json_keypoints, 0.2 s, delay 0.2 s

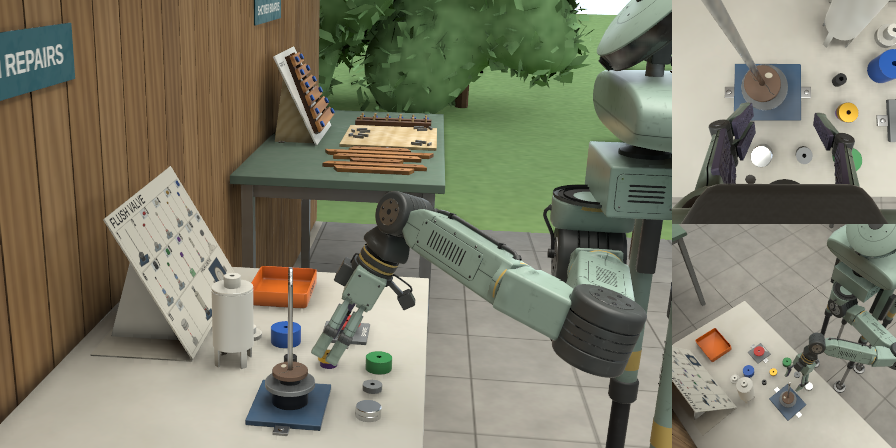R 641 110 108, 45 -1 -89, 0 -100 0, 76. Base. Camera 496 1372 691, 11 -95 -29, -99 -12 2
{"arm": {"points": [586.7, 110.9, 215.3, 641.5, 158.4, 108.3, 641.1, 62.2, 108.6]}, "base": [0.0, 0.0, 0.000]}

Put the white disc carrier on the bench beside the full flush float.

{"arm": {"points": [633.5, 142.6, 188.7, 687.8, 190.4, 81.6, 687.7, 94.2, 81.8]}, "base": [-0.1, -0.2, 0.000]}
